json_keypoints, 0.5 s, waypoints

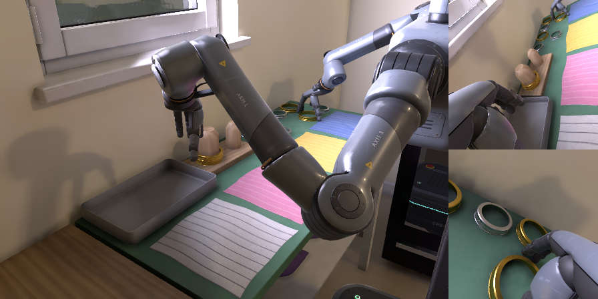R 508 -442 797, 1 -1 -100, 89 -46 2, 96, tips 17 -13 122, 29 106 124, 6 107 124, -13 40 67. L 448 392 1005, 0 -1 -100, -60 80 -1, 96, tips 17 13 122, 29 -106 123, 6 -107 125, -18 -107 121. Base. Camera -34 967 1344, 52 -74 -43, -83 -56 -3
{"right": {"points": [506.4, -440.5, 917.3, 456.7, -414.9, 796.3, 559.5, -468.6, 798.3], "thumb": [16.6, -12.5, 121.9], "index": [29.1, 105.9, 123.5], "middle": [5.6, 107.3, 124.5], "ring": [-13.1, 40.0, 66.6]}, "left": {"points": [447.2, 392.4, 1124.6, 412.9, 438.2, 1004.2, 482.5, 345.4, 1005.0], "thumb": [17.0, 12.7, 122.0], "index": [29.1, -106.0, 123.5], "middle": [5.6, -106.9, 124.6], "ring": [-18.0, -107.0, 121.0]}, "base": [0.0, 0.0, 0.000]}

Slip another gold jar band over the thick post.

{"right": {"points": [506.3, -440.5, 917.6, 468.9, -421.3, 796.8, 547.4, -462.3, 798.5], "thumb": [16.7, 0.6, 123.5], "index": [27.9, 93.8, 124.9], "middle": [5.6, 94.3, 124.5], "ring": [-13.1, 40.3, 67.9]}, "left": {"points": [447.3, 392.2, 1124.6, 412.1, 438.0, 1004.5, 482.7, 346.0, 1004.7]}, "base": [0.1, 0.0, 0.000]}
